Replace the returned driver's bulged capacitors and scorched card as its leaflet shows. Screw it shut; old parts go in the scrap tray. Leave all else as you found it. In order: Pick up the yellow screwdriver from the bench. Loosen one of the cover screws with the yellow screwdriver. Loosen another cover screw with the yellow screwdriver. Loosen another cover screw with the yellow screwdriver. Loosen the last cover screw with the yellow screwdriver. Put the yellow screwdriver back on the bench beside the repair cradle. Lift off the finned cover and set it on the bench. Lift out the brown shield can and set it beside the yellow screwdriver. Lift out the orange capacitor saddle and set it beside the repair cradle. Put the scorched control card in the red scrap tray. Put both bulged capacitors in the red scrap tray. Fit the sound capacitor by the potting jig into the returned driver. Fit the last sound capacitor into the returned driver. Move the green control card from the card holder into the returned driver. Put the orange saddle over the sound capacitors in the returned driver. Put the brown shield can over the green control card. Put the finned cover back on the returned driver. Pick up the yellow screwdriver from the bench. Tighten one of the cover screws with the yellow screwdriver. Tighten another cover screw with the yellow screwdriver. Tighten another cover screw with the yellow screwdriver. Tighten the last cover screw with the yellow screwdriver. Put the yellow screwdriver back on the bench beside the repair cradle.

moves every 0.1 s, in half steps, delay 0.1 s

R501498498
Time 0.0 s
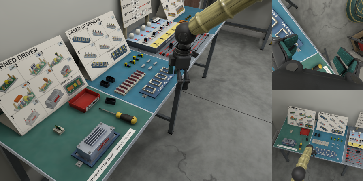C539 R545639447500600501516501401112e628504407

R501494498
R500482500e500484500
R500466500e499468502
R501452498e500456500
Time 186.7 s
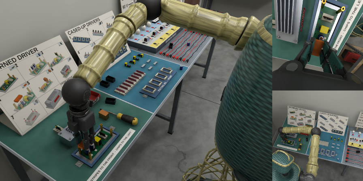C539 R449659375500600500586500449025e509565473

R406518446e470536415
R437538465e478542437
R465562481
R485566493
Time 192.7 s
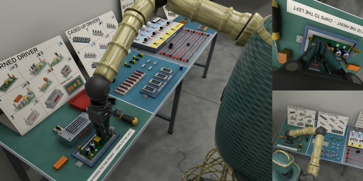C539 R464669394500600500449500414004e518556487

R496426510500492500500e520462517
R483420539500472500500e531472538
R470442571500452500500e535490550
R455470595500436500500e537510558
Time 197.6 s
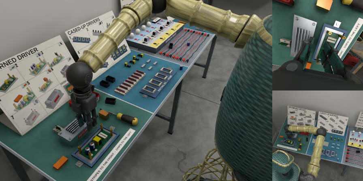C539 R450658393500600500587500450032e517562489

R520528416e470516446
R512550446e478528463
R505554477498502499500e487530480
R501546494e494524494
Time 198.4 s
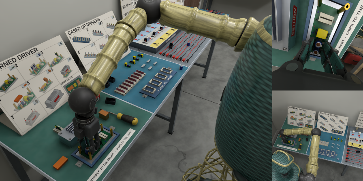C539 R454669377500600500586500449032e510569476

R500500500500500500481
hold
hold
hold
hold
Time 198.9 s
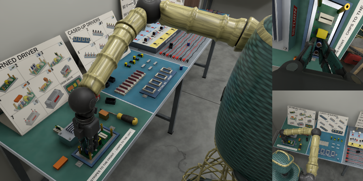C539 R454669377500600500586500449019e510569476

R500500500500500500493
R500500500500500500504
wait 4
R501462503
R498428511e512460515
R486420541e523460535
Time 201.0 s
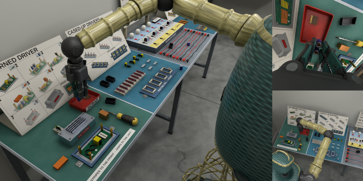C539 R434655441500600500588499452019e529565506

R494538517
R499528502
hold
hold
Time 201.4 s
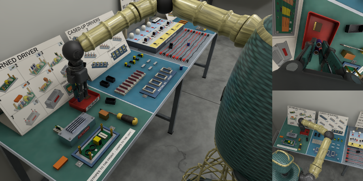C539 R432662445500600500588500452019e529569507

hold
hold
hold
R500522500e499520502
R501542498
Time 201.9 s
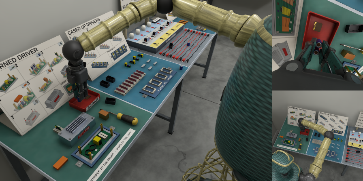C539 R432662445500600500588500452019e529569507

R500548500
R498532499
R501516498
hold
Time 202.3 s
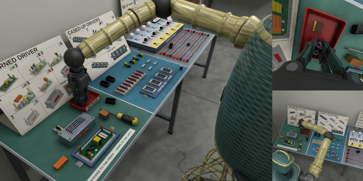C539 R432670445500600500588500452019e528573507

hold
R500500500498500499513
hold
R501500498500500500500
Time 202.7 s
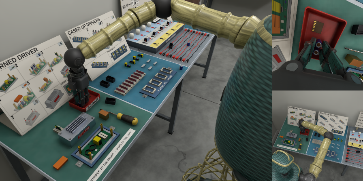C539 R432670445500600500588500452030e528574507

R501500498
hold
hold
R503462502500502500500e509482508
R514428508500506500500e520458517
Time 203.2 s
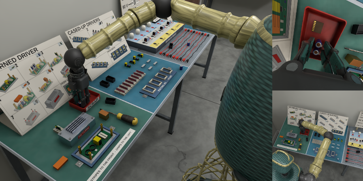C539 R432670445500600500588500452032e528574507

R548438532500524500500e547456546
R586478556500544500500e572470570
R604500572500554500500e587476580
R606504573499554497500e590478575
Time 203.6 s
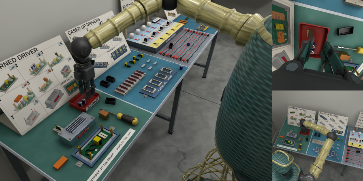C539 R442660451499600500578501438032e538566516

R605502570499554497500e596484574
R606502568499554497500e597486567
R608504572499554497500e604488564
R607502571499554497500e607490559
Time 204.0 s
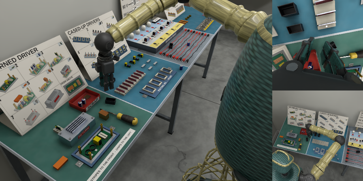C539 R464661466499600500548500412032e557562531

R605502570501554498500e610492554
R603502569501554498500e611492548
R608504569499556497500e618498545
R607502571499554497500e621504540
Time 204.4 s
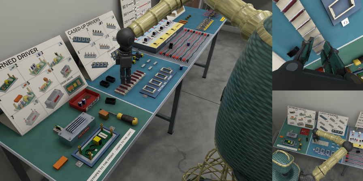C539 R487661481499600500510500401032e581560543

R607504571499554497500e624512535
R605504570501554498500e629514528
R604504567501554498500e634516522
R608504569499554497500e637526515
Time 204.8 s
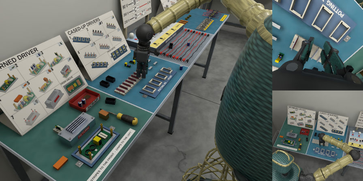C539 R509662496499600500470499404032e609562551

R605500570499554497500e641526508
R607504571501554498500e642532499
R605502570501554498500e645540491
R608504569499554497500e644546481
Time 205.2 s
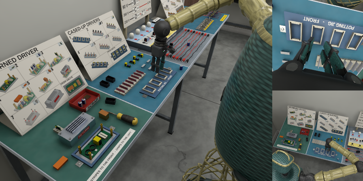C539 R532662511499600500436499424032e639568553

R605504570499554497500
R601502568501554498500
R593502563502548497500
R584502555502542497500
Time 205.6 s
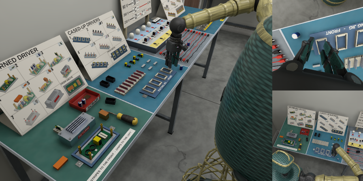C539 R554663526499600499411499455032e670579547

R565502543501534498500
R548502532501526498500
R526502519
R507500507501504498500
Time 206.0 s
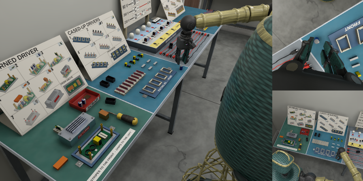C539 R568663536499600499402499479032e688588540

hold
hold
R496518495500496500500
R493534493500494500500
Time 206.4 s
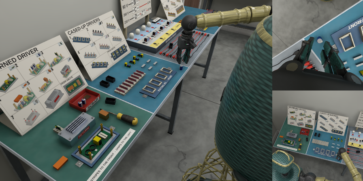C539 R569663537500600500402500481032e689589539

R493538496500494500500
R497528498
R501514498
R501504498
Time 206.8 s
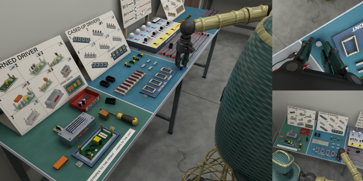C539 R568670536500600500403500477032e686588541

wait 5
R499498497
hold
hold
hold
R500498500500500500481
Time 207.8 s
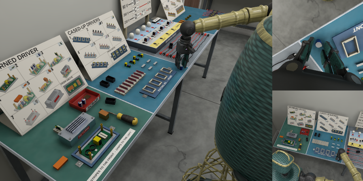C539 R568671536500600500403500477032e686588541

hold
hold
hold
hold
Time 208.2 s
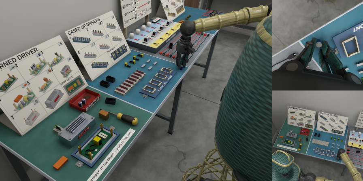C539 R568671536500600500403500477019e687588541

R498500499501500498493
R498500499501500498504
R499500497500500500500
R501500498
hold
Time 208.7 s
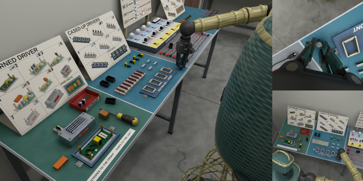C539 R568671536500600500403500477019e686587541

hold
hold
hold
R498460499
R493422493500498500500
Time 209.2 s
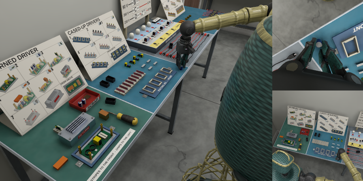C539 R568671536500600500403500477019e686588541

R466420467500484500500
R436444439500470500500
R412472422501462498500
R405490415500458500500e372434543
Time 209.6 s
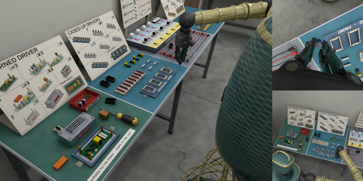C539 R562657530500600500406500467019e680583544

R404496412499456502500e369442536
R408498412499456502500e367448528
R411498412499456502500e364450519
R411500409497456501500e357458510
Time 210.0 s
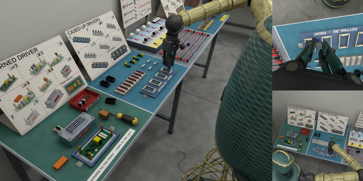C539 R542655511501600501421501439019e651569552

R412498403499456502500e355462502
R419498400499456502500e362466494
R425498397499456502500e365474486
R430498393499456502500e364478479
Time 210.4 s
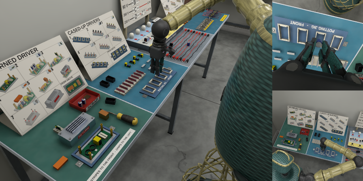C539 R524656491501600501445501417019e620561552

R431500391499456502500e367480471
R432498389499454502500e368482463
R434498391497454501500e372488456
R433498392497456501500e377492452
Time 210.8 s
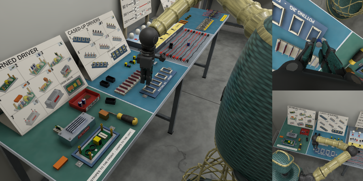C539 R509656468501600501475501403019e591556546

R433500392499456502500e380498447
R431498391499456502500e381498438
R432498389499456502500e388502435
R436498392499456502500e393506429
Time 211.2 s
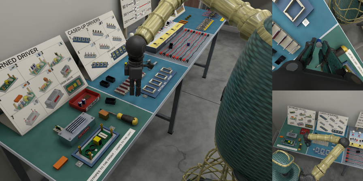C539 R495656445501600501508500400019e564555534

R434500393499456502500e398510425
R433498392499456502500e405508422
R431500391499456502500e408514417
R433500392499456502500e415512414
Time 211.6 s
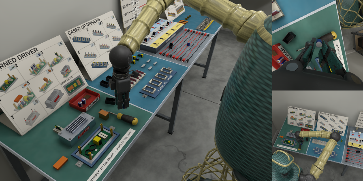C539 R481655422501600501539500408019e541556517

R433498392498456503500e422514414
R433498392498456503500e427518410
R433500392499456502500e430522407
R435500396499458502500e438522407
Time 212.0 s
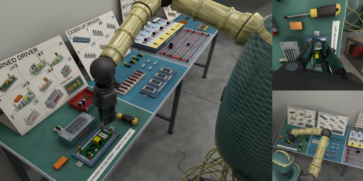C539 R467656398501600500567500426019e523559498

R444508409499462502500e449524419
R454520427499470502500e459528430
R472534459499482502500e476528459
R489544488e490528486
